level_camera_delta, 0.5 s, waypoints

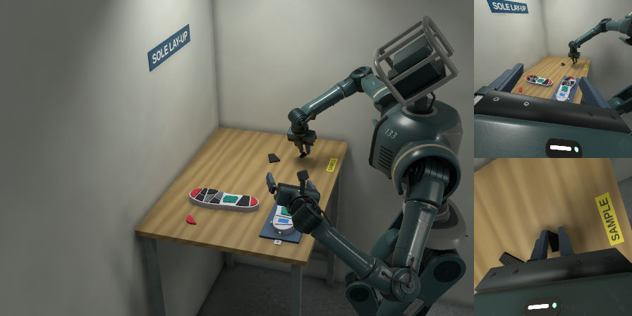R 247 1136 2096, 20 91 37, 87 1 -49, 21. L 119 839 1367, -13 7 99, 95 31 10, 110. Base. Camera 1179, -2 49 87, 100 4 0

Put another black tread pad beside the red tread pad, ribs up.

R481480406499437499496 L500500500
